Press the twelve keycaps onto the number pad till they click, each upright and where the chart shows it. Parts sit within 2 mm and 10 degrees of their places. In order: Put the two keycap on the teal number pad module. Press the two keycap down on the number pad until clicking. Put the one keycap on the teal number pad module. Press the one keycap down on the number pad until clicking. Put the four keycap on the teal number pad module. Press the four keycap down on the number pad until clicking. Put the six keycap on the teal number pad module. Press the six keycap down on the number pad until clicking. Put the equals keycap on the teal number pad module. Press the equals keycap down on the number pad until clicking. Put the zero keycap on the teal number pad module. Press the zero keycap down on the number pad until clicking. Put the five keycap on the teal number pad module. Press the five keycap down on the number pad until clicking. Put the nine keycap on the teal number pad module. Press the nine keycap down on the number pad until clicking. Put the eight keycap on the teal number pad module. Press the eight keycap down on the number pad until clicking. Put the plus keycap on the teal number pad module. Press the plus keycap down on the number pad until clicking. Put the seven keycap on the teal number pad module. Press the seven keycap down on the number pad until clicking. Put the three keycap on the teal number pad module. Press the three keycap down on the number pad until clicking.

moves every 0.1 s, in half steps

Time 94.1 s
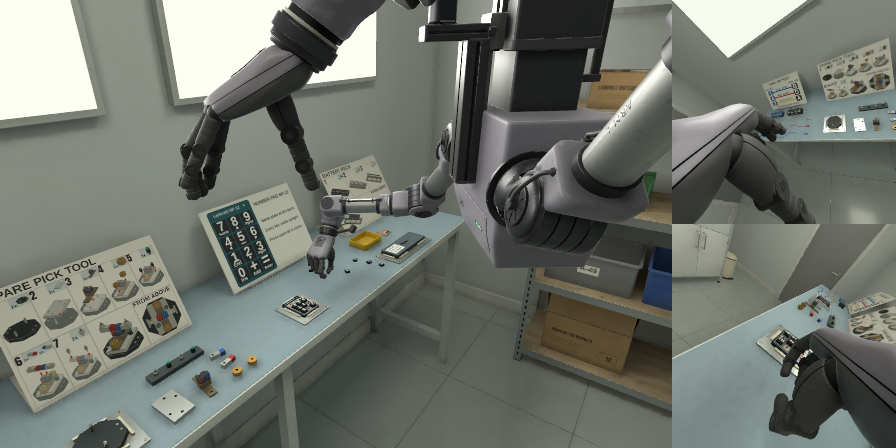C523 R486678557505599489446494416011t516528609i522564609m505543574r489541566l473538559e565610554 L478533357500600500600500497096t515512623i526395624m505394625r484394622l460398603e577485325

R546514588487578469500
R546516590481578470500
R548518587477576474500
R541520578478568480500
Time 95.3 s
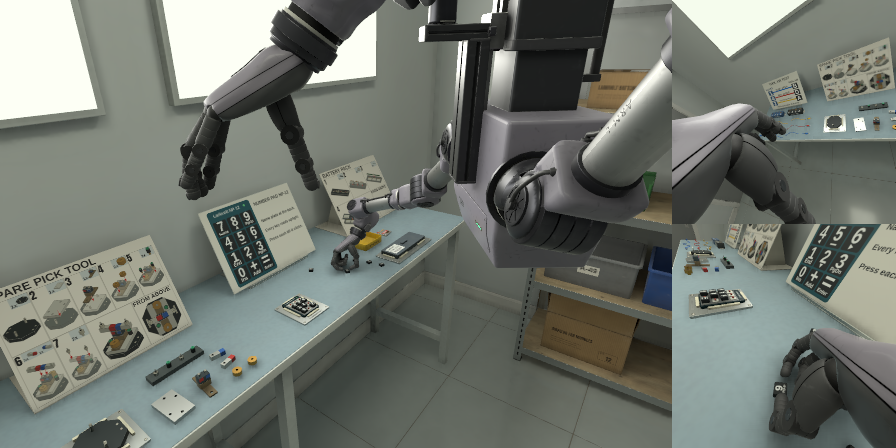C523 R503690584510588454401507492011t516528609i522564609m505543574r489541566l473538559e566605558 L478533357500600500600500497096t515512623i526395624m505394625r484394622l460398603e577485325

R500502500
hold
hold
Rt500499499i500499500
Rt500502499i500495500
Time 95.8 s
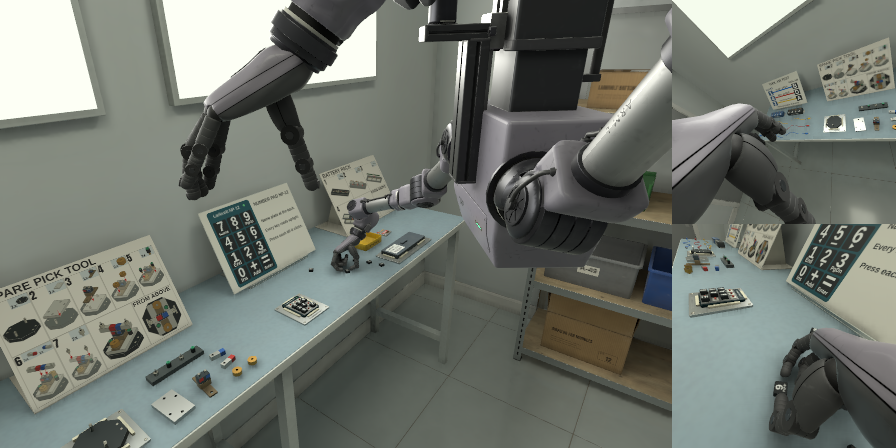C523 R503691584510588454401507491011t516528609i522564609m505543574r489541566l473538559e566605558 L478533357500600500600500497096t515512623i526395624m505394625r484394622l460398603e577485325

Rt500506500
Rt500504500i500495500
Rt500503500i500497500
Rt500498500i500499500
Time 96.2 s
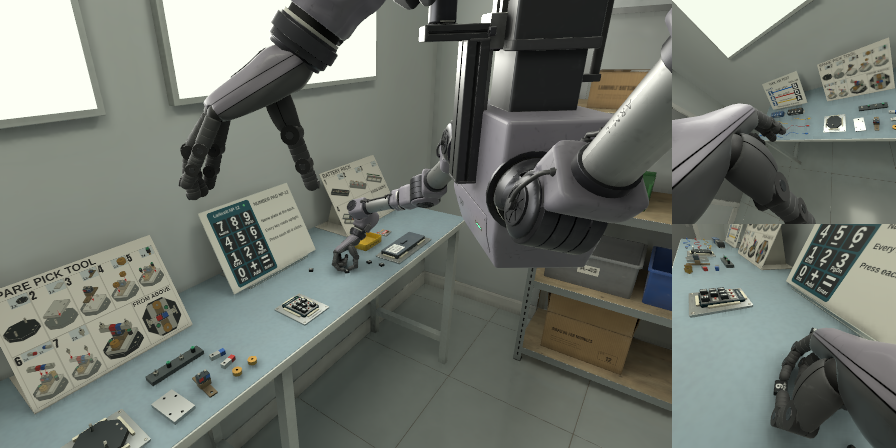C523 R503691584510588454401507491004t516532608i522559610m505543574r489541566l473538559e566605558 L478533357500600500600500497096t515512623i526395624m505394625r484394622l460398603e577485325

Rt500501499i500498499m500500499r500500499l500500499
Rt501502498i500497498m500500497r500500497l500500497
Rt501504498i500495498
Rt500504499m500500497r500500497l500500498
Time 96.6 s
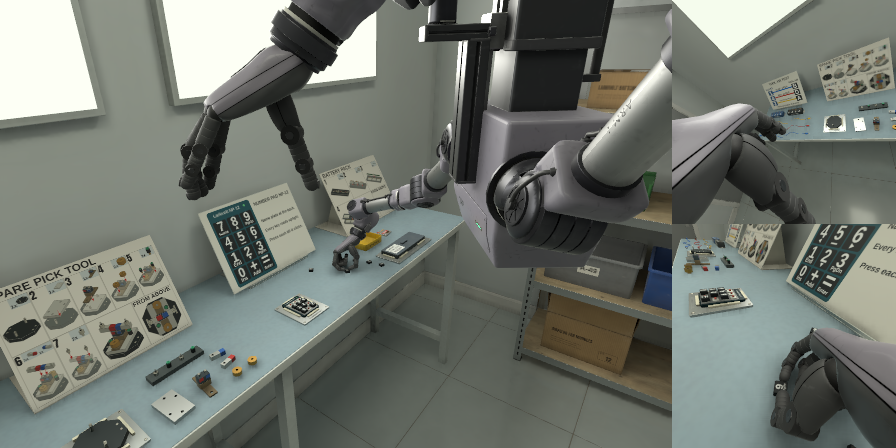C523 R503691584510588454401507491004t516531608i522558609m505543571r489541563l473538557e566605558 L478533357500600500600500497096t515512623i526395624m505394625r484394622l460398603e577485325

R500498500t500505499m500500497r500500497l500500498
R500488502t500503500i500497499m500500497l500500498
R500476500m500500497r500501497
R496474496500504500500l500501499
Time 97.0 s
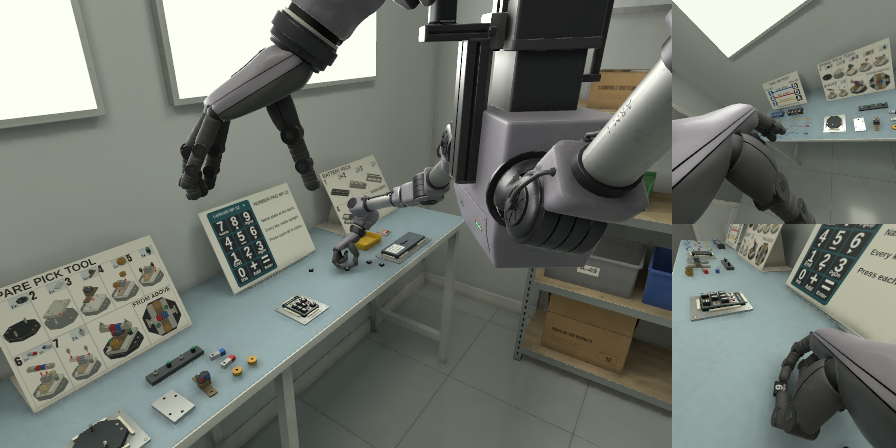C523 R503687584510588454401507492004t515531609i522558610m505544567r488541559l473538555e568603559 L478533357500600500600500497096t515512623i526395624m505394625r484394622l460398603e577485325

R493476489500510500500r500501499
R485480475500520500500
R478484466500528500500
R473486457500536500500t501504498i500496498
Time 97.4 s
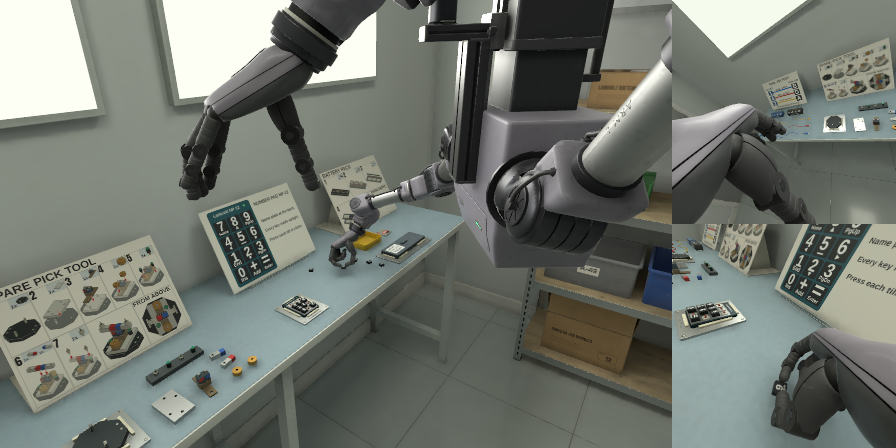C523 R499683578503589454401507508004t515532609i522557610m505544567r488542559l473539554e578598563 L478533357500600500600500497096t515512623i526395624m505394625r484394622l460398603e577485325

R473488455500542500500t501505498i500496498m500501499l500500499
R475490456500544500500t501506498i500495498m500501498r500500499l500501499
R475492458500542500500i500494497m500501498r500501498l500501498
R475492458500542502500t501507497i500493497m500500498
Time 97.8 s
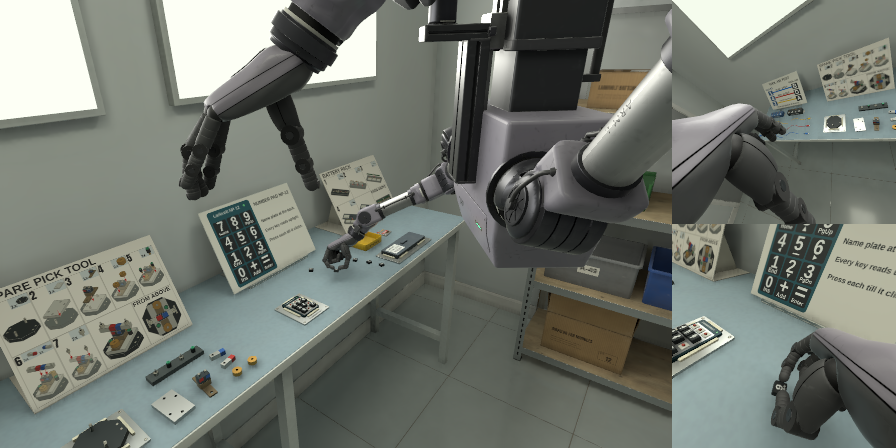C523 R493681569489589455407508537004t515532609i522557610m505545565r488542558l472540552e588596563 L478533357500600500600500497096t515512623i526395624m505394625r484394622l460398603e577485325

R476494462500542502500m500500498r500501498l500501498
R478494462500544502500
R476496460502550500500i499493496
R473498455502560500500
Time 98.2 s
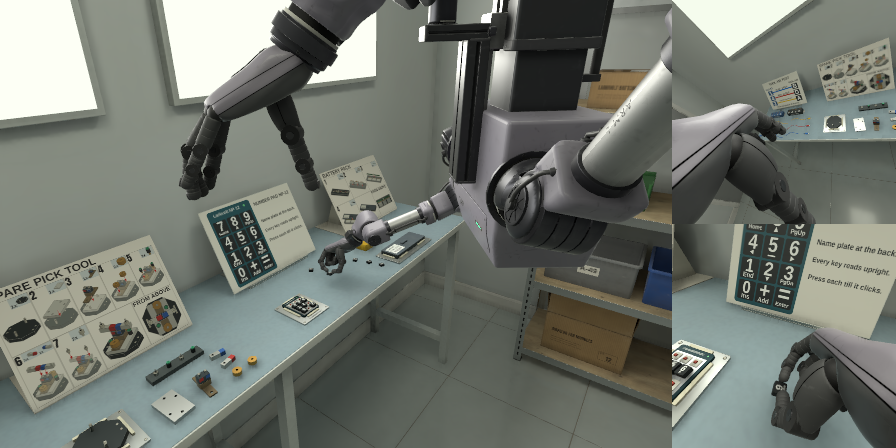C523 R487680561475589462425507566004t515532609i522557610m505545563r488543556l472540551e595608553 L478533357500600500600500497096t515512623i526395624m505394625r484394622l460398603e577485325

R469498451502568500500
R468498449502574500500
R466500447502578500500
R468504445502580498500
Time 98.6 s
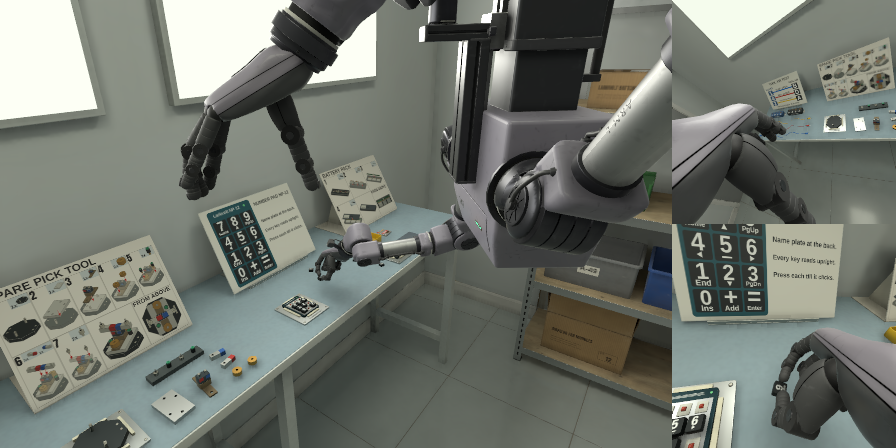C523 R480679551459589481468506595004t515532609i522557610m505545563r488543556l472540551e591628529 L478533357500600500600500497096t515512623i526395624m505394625r484394622l460398603e577485325

R466506443500584498500
R466506443500586496500
R466508443500590496500
R463508440500594496500
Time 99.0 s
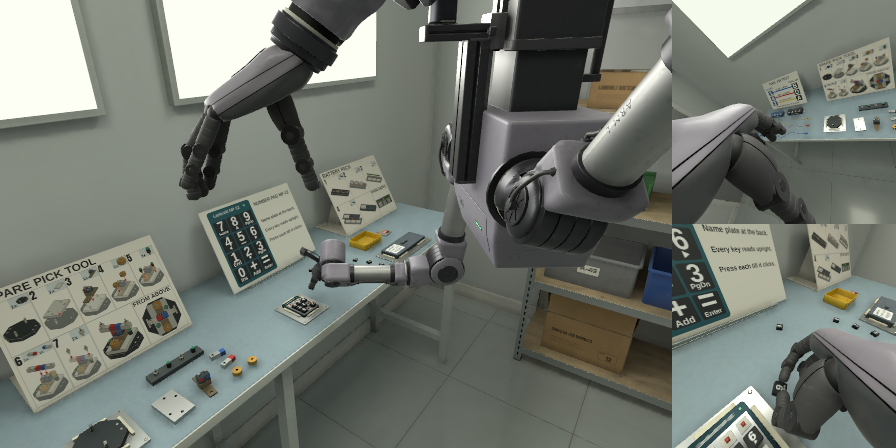C523 R473680541456589508531507595004t515532609i522557610m505545563r488543556l472540551e570639499 L478533357500600500600500497096t515512623i526395624m505394625r484394622l460398603e577485325

R465508441500588496500
R469510451499578494500
R476514462500562496500
R483516476500542496500
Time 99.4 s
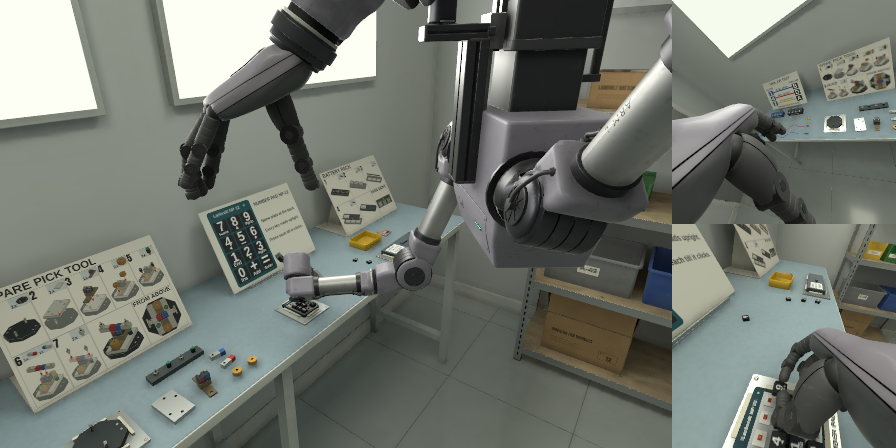C523 R467682533466590529573506568003t515532609i522557610m505545563r488543556l472540551e545634486 L478533357500600500600500497096t515512623i526395624m505394625r484394622l460398603e577485325

R495516487500524496500
R497508494498510498500t501505498i499496497
Rt501503498i500497498m500500501r500499501l500499501
Rm500500502r500499502l500499502
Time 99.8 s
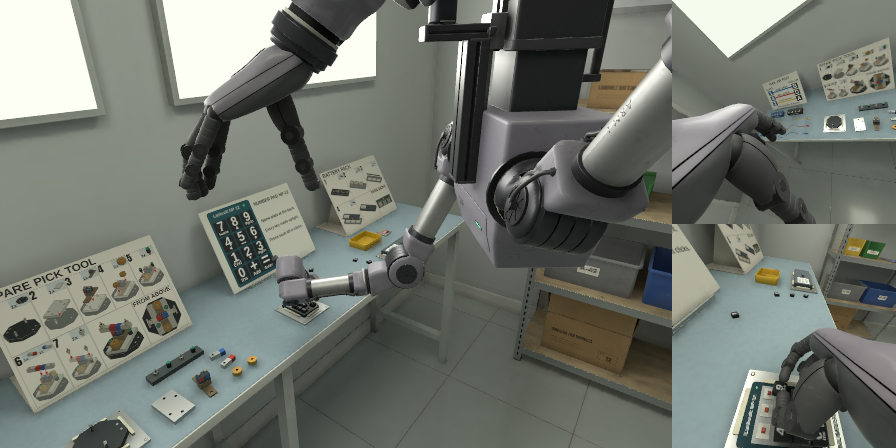C523 R467683532469590530578506562003t515532608i522557610m505545564r488542557l472540551e540632486 L478533357500600500600500497096t515512623i526395624m505394625r484394622l460398603e577485325

hold
R496500504493496495500m500500502r500499502
R489498509484492484500
R485498512480490478500
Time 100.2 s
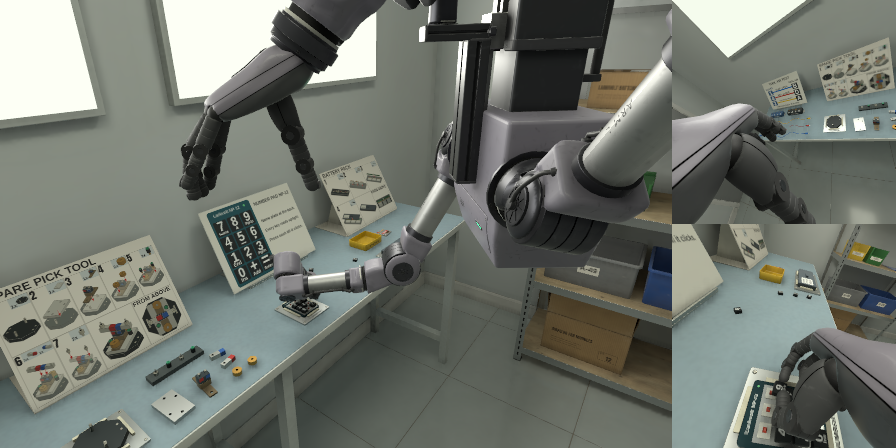C523 R466683532475594523576505564004t515532608i522557610m505545566r488541559l472539553e538631487 L478533357500600500600500497096t515512623i526395624m505394625r484394622l460398603e577485325

R483498512480490478500t501504499l500500501
R491502507486494485500
R496504504m500499501
R500506498498498498500
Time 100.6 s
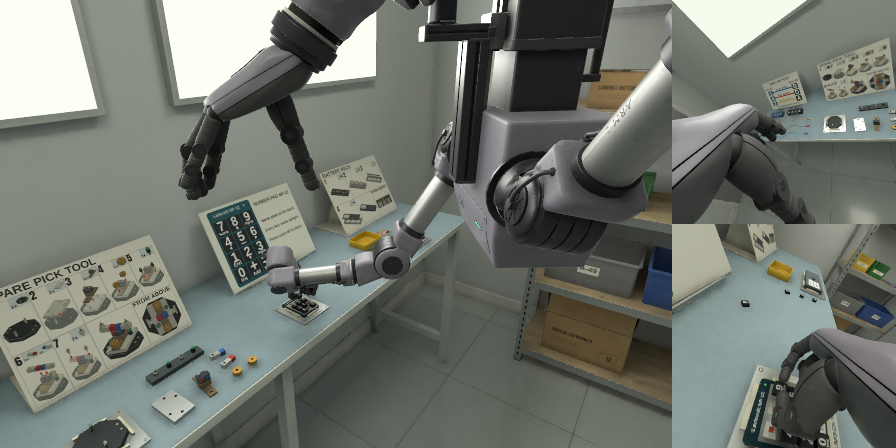C523 R464684533483597514574504567003t515532609i522557610m505544567r488541559l472539554e532628491 L478533357500600500600500497096t515512623i526395624m505394625r484394622l460398603e577485325

R502508498
R498506500500500500500
R500508500
hold
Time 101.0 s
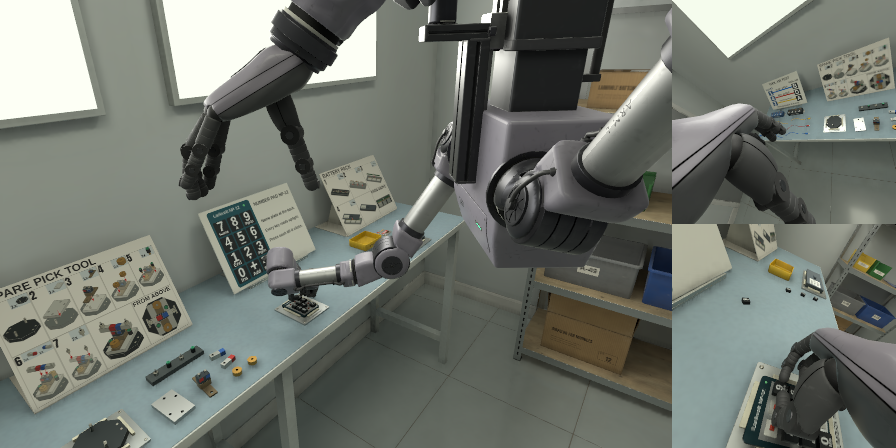C523 R464686533483598514574504567003t515532609i522557610m505544567r488541559l472539554e532628491 L478533357500600500600500497096t515512623i526395624m505394625r484394622l460398603e577485325

hold
R500502500t501503499
Rt501502499i500499499
Rt500499500i500499500
Ri500501500
hold
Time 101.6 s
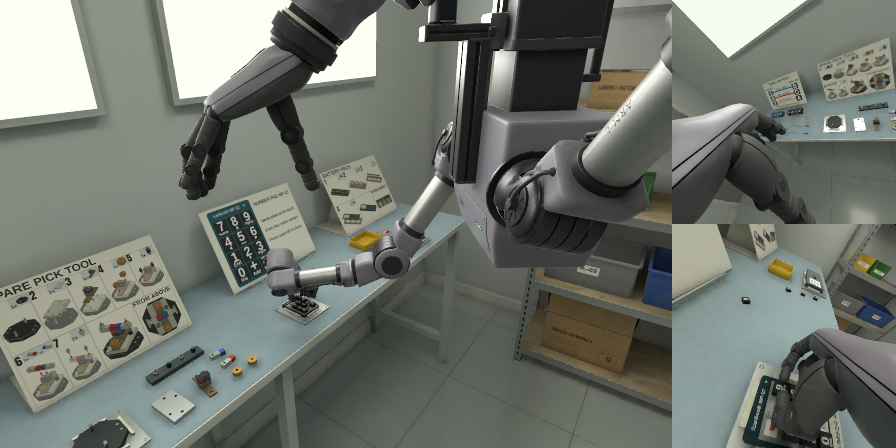C523 R464686533483598514574504567004t515531608i522557610m505544567r488541559l472539554e532628491 L478533357500600500600500497096t515512623i526395624m505394625r484394622l460398603e577485325

Rt500498500i500502500
Rt500498500i500502500
Rt500498500i500503500m500500501r500500501l500500501
Rt501500500i500503500m500500504r500499504l500499503
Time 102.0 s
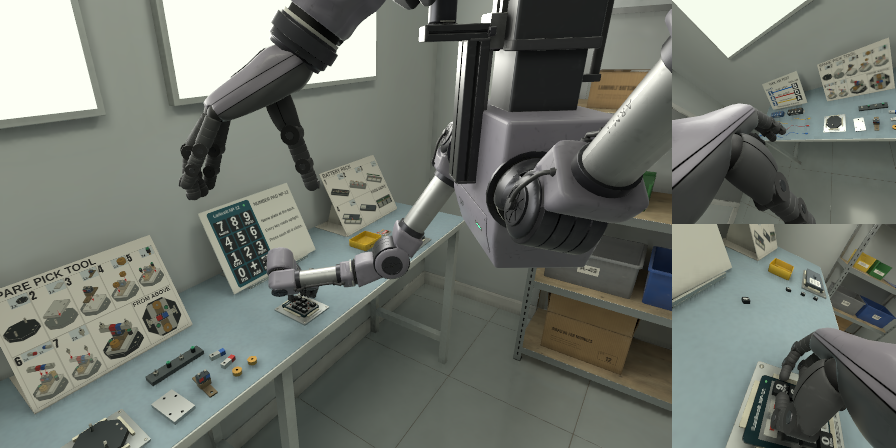C523 R464686533483598514574504567007t515529608i522560610m505544567r488541559l472539554e532628491 L478533357500600500600500497096t515512623i526395624m505394625r484394622l460398603e577485325

Rt500501500m500500505r500499505l500499504
Rt500502500m500500505r500499505l500499504
R500494500t500499500i500503500l500499503
R500486502502500502500t500498500m500500502r500500502
